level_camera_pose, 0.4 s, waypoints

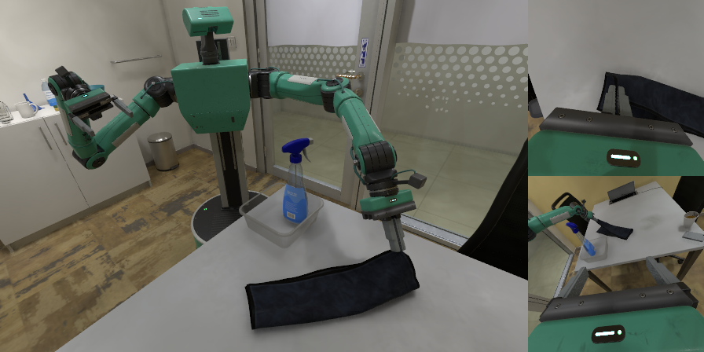R -460 219 719, 75 44 -49, -60 15 -78, 110. L 281 461 427, 17 82 -55, -96 0 -30, 4. Camera 1322, -3 51 86, 100 6 0
R385555430575544451440515422110 L570615357517582445404500470004

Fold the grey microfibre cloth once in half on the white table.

R385555430575543451440515422110 L570615356517582445405500470006
